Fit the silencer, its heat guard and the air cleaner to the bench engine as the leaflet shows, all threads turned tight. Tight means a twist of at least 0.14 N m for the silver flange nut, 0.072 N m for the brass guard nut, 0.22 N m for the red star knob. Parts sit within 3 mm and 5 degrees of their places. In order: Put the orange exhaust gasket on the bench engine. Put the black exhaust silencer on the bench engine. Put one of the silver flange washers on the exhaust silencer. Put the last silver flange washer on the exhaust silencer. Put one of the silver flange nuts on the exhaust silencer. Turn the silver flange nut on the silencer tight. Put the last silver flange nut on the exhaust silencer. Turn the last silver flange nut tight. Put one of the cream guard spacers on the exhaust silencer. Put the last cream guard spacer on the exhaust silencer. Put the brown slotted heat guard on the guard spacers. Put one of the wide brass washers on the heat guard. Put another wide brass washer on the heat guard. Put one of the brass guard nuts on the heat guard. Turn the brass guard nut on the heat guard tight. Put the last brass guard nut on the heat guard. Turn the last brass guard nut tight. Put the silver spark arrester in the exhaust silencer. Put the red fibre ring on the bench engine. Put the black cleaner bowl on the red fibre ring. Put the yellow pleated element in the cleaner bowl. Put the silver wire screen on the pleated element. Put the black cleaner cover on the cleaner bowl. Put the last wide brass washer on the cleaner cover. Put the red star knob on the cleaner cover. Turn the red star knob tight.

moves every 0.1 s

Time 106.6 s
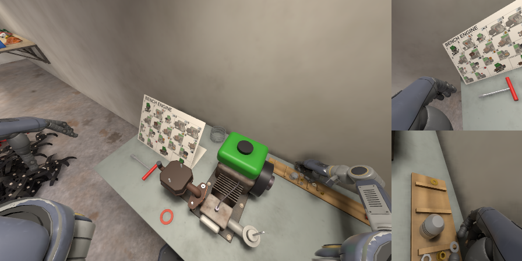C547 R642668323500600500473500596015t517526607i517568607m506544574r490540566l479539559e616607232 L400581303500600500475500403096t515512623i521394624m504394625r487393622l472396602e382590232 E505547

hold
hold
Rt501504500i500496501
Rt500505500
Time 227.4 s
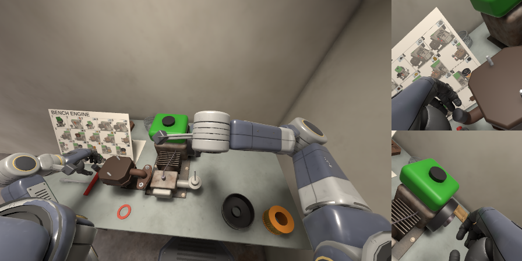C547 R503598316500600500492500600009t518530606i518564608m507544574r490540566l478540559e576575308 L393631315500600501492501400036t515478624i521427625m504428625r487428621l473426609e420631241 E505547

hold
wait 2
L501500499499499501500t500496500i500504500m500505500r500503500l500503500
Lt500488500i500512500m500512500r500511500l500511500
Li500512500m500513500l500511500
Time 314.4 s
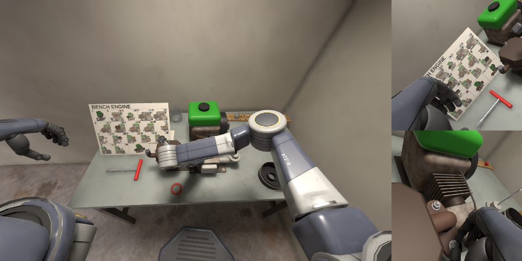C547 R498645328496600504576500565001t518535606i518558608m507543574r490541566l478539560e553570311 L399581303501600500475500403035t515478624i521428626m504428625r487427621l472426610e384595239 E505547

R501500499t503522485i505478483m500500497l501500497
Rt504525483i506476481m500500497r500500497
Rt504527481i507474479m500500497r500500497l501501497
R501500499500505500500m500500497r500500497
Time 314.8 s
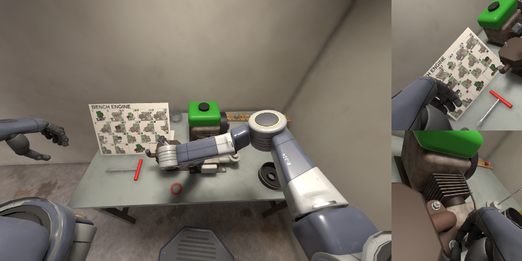C547 R498645328496600504576501565001t518535606i518558608m507543570r490540563l479539556e553570311 L399581303501600500475500403035t515478624i521428626m504428625r487427621l472426610e384595239 E505547

R501500499500511500500m500500497l500500498
R501500499500513501500m500500497r500500497l500500498
R501500499500514501500
R501500500499514501500m500500497r500501497l500501498e494504499
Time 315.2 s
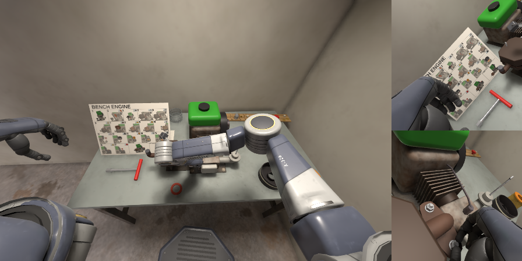C547 R498645327496600505588502547000t518536606i518559608m507544566r490540559l479540553e550573311 L399581303501600500475500403035t515478624i521428626m504428625r487427621l472426610e384595239 E505547

R501500500499513502500
R501500500499513503500
R502500499499513504500m500501498r500501498l500501498
R502500499499513504500
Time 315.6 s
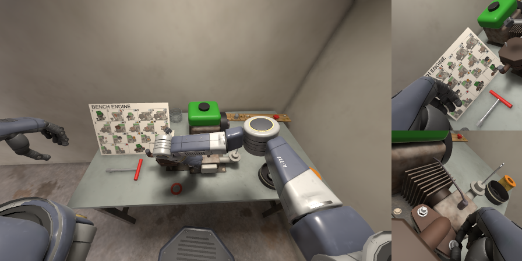C547 R498645327492600505595506531001t518535606i518558608m507544564r490541557l478541552e550575310 L400581303501600500475500403035t515478624i521428626m504428625r487427621l472426610e384594239 E505547

R502500500499513503500e498501500
R502500499500513503500
R502500499500512503500t503521486i505479485r500501500
R502500500499507502500t501508496i502492496
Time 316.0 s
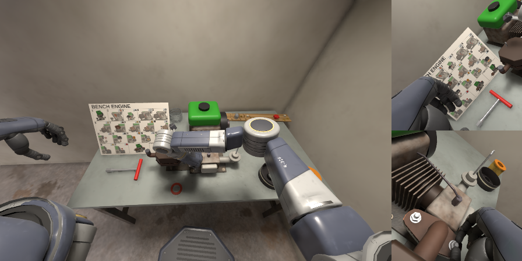C547 R498645327489599505599511511001t518535607i518558608m507544563r490542556l478542551e550576310 L400581303501600500475500403035t515478624i521428626m504428625r487427621l472426610e384594239 E505547

Rt500499500i500501500r500499500
Rt500498500i500503500r500499500
Rt500496500i499504500
Rt500496500i499505500
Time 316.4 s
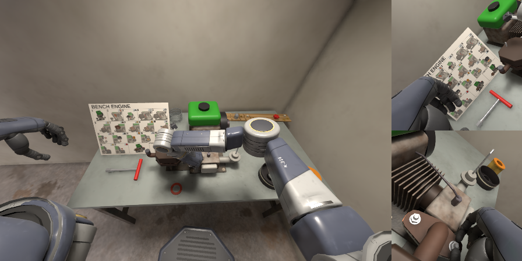C547 R498645328489599505599511510006t517532607i518561608m507544563r490541556l478542551e550576310 L400581303501600500475500403035t515478624i521428626m504428625r487427621l472426610e384594239 E505547

Rt500496500
Rt500498500m500500501r500500501l500500501
Rm500499505r500499502l501498503
Rt500501500m500500506r500499506l501498505
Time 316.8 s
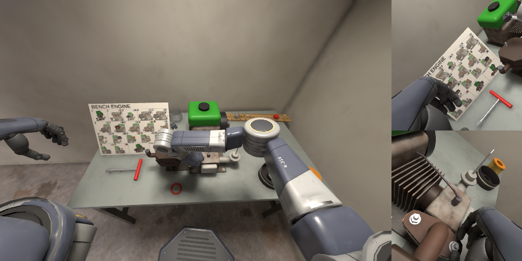C547 R498645328488599505599511510009t517530607i518564608m507544566r490541558l478540553e550576310 L399581303501600500475500403035t515478624i521428626m504428625r487427621l472426610e384594239 E505547

Rm500500506r500499505l500499503
Rm500500506l500500502
Rm500499505r500500502l500500503
R501499499501497499500r500500502l500500503
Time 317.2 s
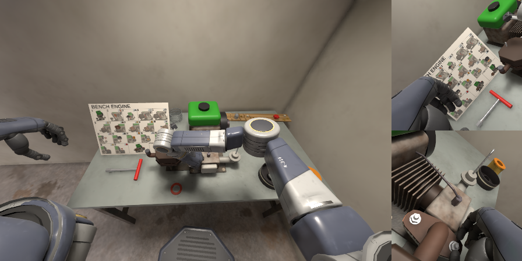C547 R498645327488599505599511510008t517530607i518564608m507543572r490540562l478540556e550576310 L399581303501600500475500403035t515478624i521428626m504428625r487427621l472426610e384594239 E505547

R500500499502480495500
R500500499503462492500r500500502l500500502e500486502
R501499499503454494500r500500502
R502499500502452497500e520482503
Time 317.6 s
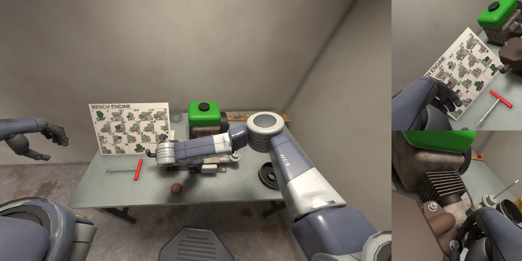C547 R498645328495600504577501563008t517531607i518564608m507543574r490540565l478540559e552572311 L400581303501600500475500403035t515478624i521428626m504428625r487427621l472426610e384594239 E505547

R502500500501452499500r500500501l501499501
R501499500500455500500t500504500i501495500e530481500
R501499499500473500500t500505500
R501499499500491500500i501494500
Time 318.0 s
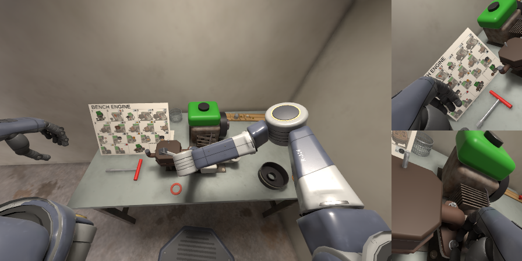C547 R498645328494600502535501593003t517534607i518561609m507543574r490540566l479539560e563564311 L399581303501600500475500403035t515478624i521428626m504428625r487427621l472426610e383595239 E505547

Ri501494500
Rt500497499i501494499
R499500499t500502497i501494496
Rt502514491i503485489m500501498r500500498l500501498
Rt503524485i505478482m500500497r500500497l501500497
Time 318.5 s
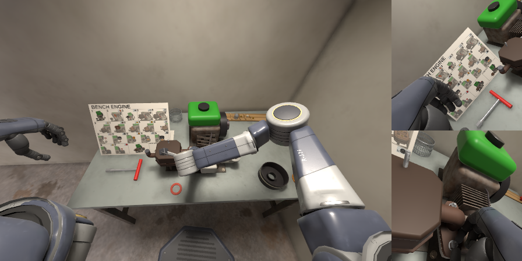C547 R498645328494600502535501594002t517534605i518558608m507543574r490540566l479539560e563564311 L399581303501600500475500403035t515478624i521428626m504428625r487427621l472426610e384595239 E505547

R499499498500501500500t504525483i506476480m500500497
R498499498500506500500t504526482i506474479m500500497r500500497l501500497
R498500498500511500500t504526482m500500497r500500497
R499500499500513500500i507473478m500500497l500500497
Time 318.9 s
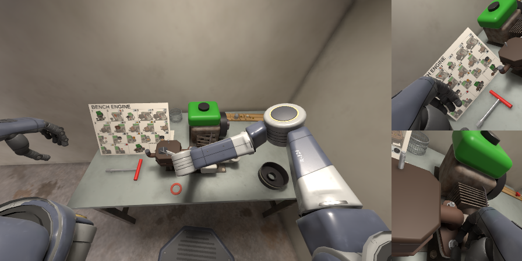C547 R498645328494600502543500591000t518536606i518558609m507543569r491540561l479539556e561565311 L399581303501600500475500403035t515478624i521428626m504428625r487427621l472426610e384595239 E505547

R499500499500514501500m500500497r499500497l500500498e488505500
R499500499500514501500
R499500499500514500500i507473477m500500497r500501497l500501498
R499500499500514500500
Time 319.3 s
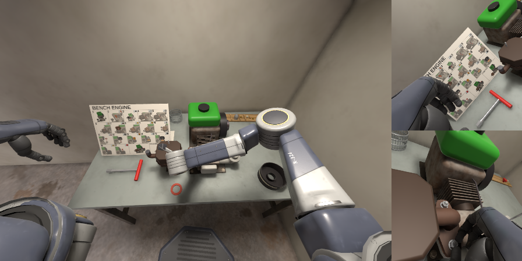C547 R498646328494600504557500582000t517536606i518558609m507544566r490540559l479539554e557569311 L399583303501600500475500403035t515478624i521428626m504428625r487427621l472426610e384596239 E505547

R499500500500514500500
R499500500500514500500m500501498r499501499l500501499e489505500
R500500500500514500500
R500500500500514500500
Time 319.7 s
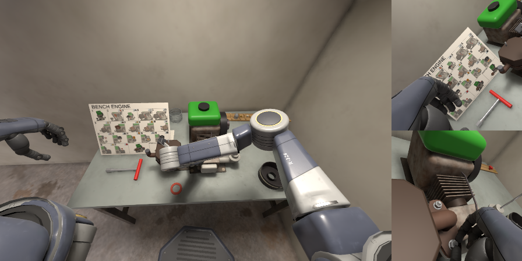C547 R498644328495600505574500568001t517536606i518558609m507544563r490541557l478541552e553570312 L399581303501600500475500403035t515478624i521428626m504428625r487427621l472426610e384594239 E505547

R500500500500515500500m500501499r500502499l500501499
R500500500500515501500e491504499
R500500500499514501500t503520487i505478484r500501499
Rt501507496i502491496r500499500
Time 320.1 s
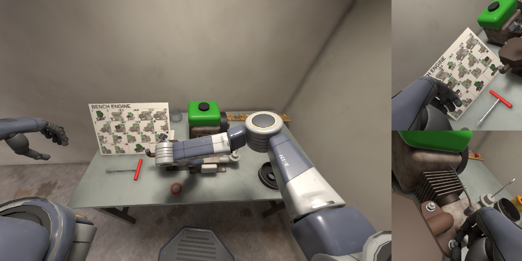C547 R498644328496600505586501551001t517536606i518558609m507545563r490543556l478542551e550572311 L399581303501600500475500403035t515478624i521428626m504428625r487427621l472426610e384594239 E505547

R501501500500504500500t500499500i500501500m500499501l500499501
Rt500498500i499502500r500499501
R500500500500501500500t500496501i499504500
Rt500495502i499505500
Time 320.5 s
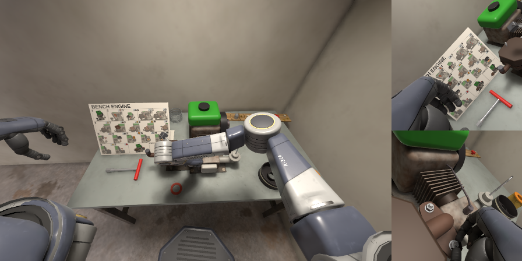C547 R498645328496600505587501549003t517534606i518560609m507544563r490541557l478541552e550572311 L399581303501600500475500403035t515478624i521428626m504428625r487427621l472426610e384594239 E505547

R501500499t501496500i500504499m500499505r500500503l500500502
Rt501499500i500502499m500499507r500499504l501499503
Rm500499507
Rm499500506r500499506l501498504
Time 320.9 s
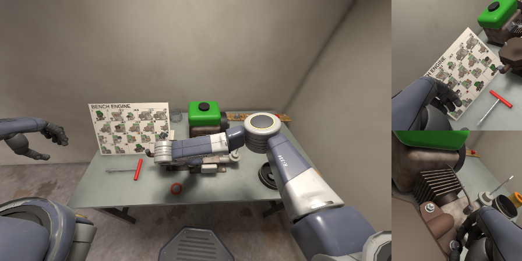C547 R498645328496600505587501549008t517530606i518564608m507543569r490541560l478540554e550572311 L399581303501600500475500403035t515478624i521428626m504428625r487427621l472426610e384594239 E505547

hold
Rr500500504l501499503
Rm500501501
R501499499500499500500i500499500r500500501l500500502
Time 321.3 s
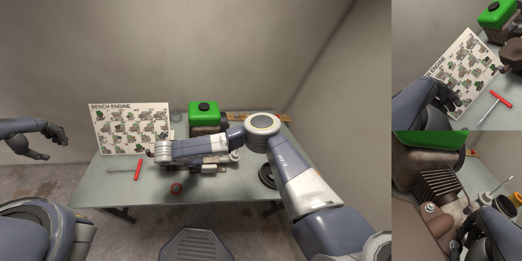C547 R498645328496600505587501549008t518531607i518564608m506543573r490540565l479539558e550572311 L399581303501600500475500403035t515478624i521428626m504428625r487427621l472426610e384594239 E505547

R501499499500493500500
R502499499501488500500t500504500i501495500m500500501
R502499499501492500500t500505500i501495500
R501500499i501494500
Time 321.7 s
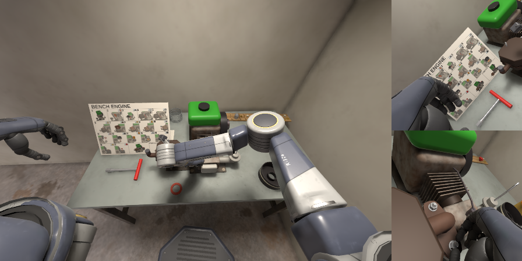C547 R498645328496600505581500559004t518533607i518560608m506543574r490540566l478539559e552571311 L399581303501600500475500403035t515478624i521428626m504428625r487427621l472426610e384594239 E505547

Rt500498500i500494500
Ri500497500
R501500499t500502498i500496497m500500499r500500499l500501499
Rt500505498i501495497m500500498
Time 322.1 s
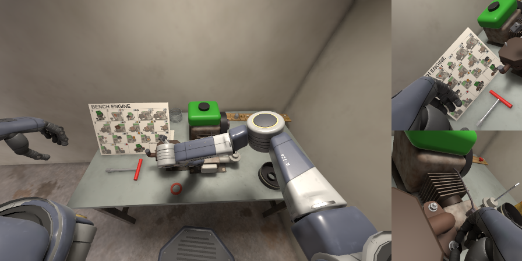C547 R498645328496600505581500559003t518532606i518557608m506543574r490540566l478539559e552571311 L399581303501600500475500403035t515478624i521428626m504428625r487427621l472426610e384594239 E505547

R500500498500504500500t500506498i501495497m500500497r500501498l501501498
R500499498500509500500i501494497r500501498
R500500498499512501500t501506498m500500498e494503499
R500500499499512502500t501506497i501493496r500500498l500500499
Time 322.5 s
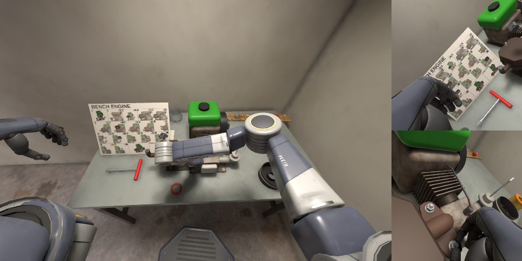C547 R498645327496600505587501549002t517534606i518557608m506543571r490541564l479540557e550572311 L399581303501600500475500403035t515478624i521428626m504428625r487427621l472426610e384594239 E505547

R500500499499511503500t501507497i502492496m500500499
R500500499499511503500
R500500499499512503500t501508496i502491495m500500499l500500499
R500500499499511502500
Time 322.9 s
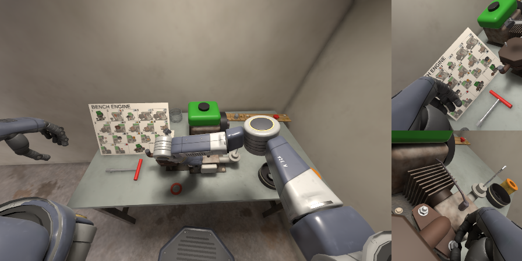C547 R498645327493600505594505533001t517534606i519557608m506544570r490541562l479540556e550575310 L399581303501600500475500403035t515478624i521428626m504428625r487427621l472426610e384594239 E505547

R500500499499511502500t501509495i501490494m500500499r500500499
R500500499500512503500e499500500
R501500499500511503500t502510495i502489494m500500499
R501500499500510503500t501508496i501491495
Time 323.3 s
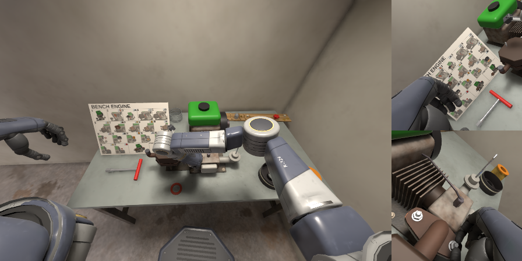C547 R498645327490599505598509516002t517534606i519557608m506544569r490541561l479540556e550575310 L399581303501600500475500403035t515478624i521428626m504428625r487427621l472426610e384594239 E505547

R501500500500507502500t500503499i500497499
Rt500499500i499501500m500500501
Rt500498500i500503500
Rt500496501i500504500
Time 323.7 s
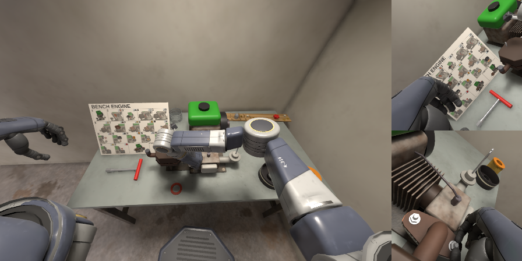C547 R498645327488599506599511510003t517533606i519558608m506543569r490541561l479540556e550576310 L399581303501600500475500403035t515478624i521428626m504428625r487427621l472426610e384594239 E505547

R501499499t500496500i499504500
Ri499504500r500500501
Rt500500499m500500502r500500502l500500502
Rt500501500m500500503
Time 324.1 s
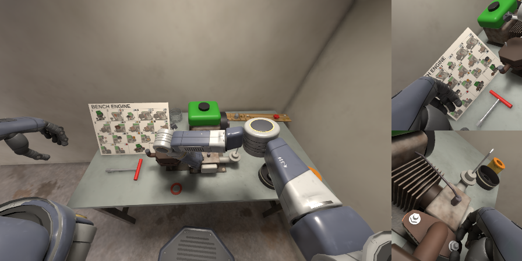C547 R498645327488599506599511510009t517529606i518562608m506544570r490540562l479540556e550576310 L399581303501600500475500403035t515478624i521428626m504428625r487427621l472426610e384594239 E505547

Rm500500504r500500502
Rm500500502r500500502l500500502
Rm500500502
Rr500500502
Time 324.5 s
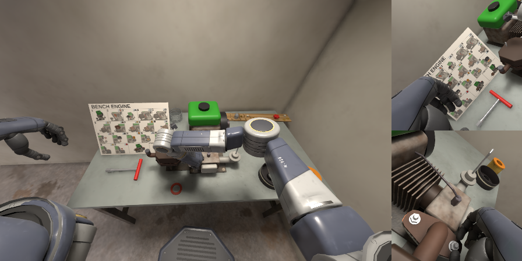C547 R498645327489599506599511510008t517530606i518564608m506543573r490540565l478540559e550576310 L399581303501600500475500403035t515478624i521428626m504428625r487427621l472426610e384594239 E505547

R501500499500497499500
R501500500501481496500l501499501
R500500500503463493500e500487502
R501500500503456493500
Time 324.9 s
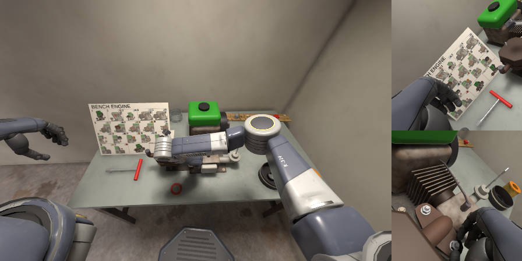C547 R498645328494600505589503546008t517530607i518564608m506543574r491540566l479539560e550574310 L400581303501600500475500403035t515478624i521428626m504428625r487427621l472426610e384594239 E505547

R502499500502455496500e518482503
R502499500501454499500
R501499499501457500500t500504500i500495500e530481501
R501499498500474500500t500505500
